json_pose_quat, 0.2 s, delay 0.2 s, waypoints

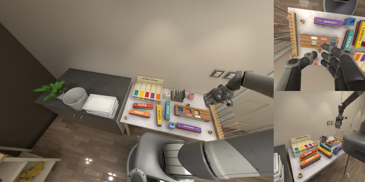R 501 -313 317, 3 1 -100, -6 100 1, 11, tips 0 -18 176, 30 16 178, 0 16 178, -30 16 178. Base. Camera 12 173 951, 59 14 -79, 22 -97 0
{"arm": {"position": [0.501, -0.313, 0.317], "rotation": [0.015, -0.029, 0.999, 0.004], "gripper": 0.011, "thumb": [0.000, -0.018, 0.176], "index": [0.030, 0.016, 0.178], "middle": [0.000, 0.016, 0.178], "ring": [-0.030, 0.016, 0.178]}, "base": [0.000, 0.000, 0.000]}

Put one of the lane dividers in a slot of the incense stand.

{"arm": {"position": [0.584, -0.273, 0.297], "rotation": [0.021, -0.037, 0.999, 0.006], "gripper": 0.012, "thumb": [0.000, -0.019, 0.176], "index": [0.030, 0.017, 0.178], "middle": [0.000, 0.017, 0.178], "ring": [-0.030, 0.017, 0.178]}, "base": [0.000, 0.000, -0.001]}
